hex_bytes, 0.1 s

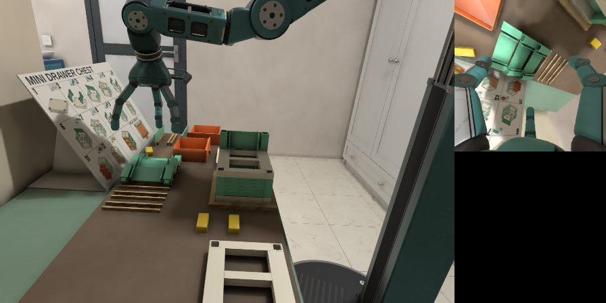R -178 193 629, 0 97 -23, -3 -23 -97, 141, tips 0 -79 153, 68 40 153, -68 40 153. Base. Camera 345, 2 38 93, 100 -5 0

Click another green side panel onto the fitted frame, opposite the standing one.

8007F981F8008008000068007E6801800800800800800800800800800
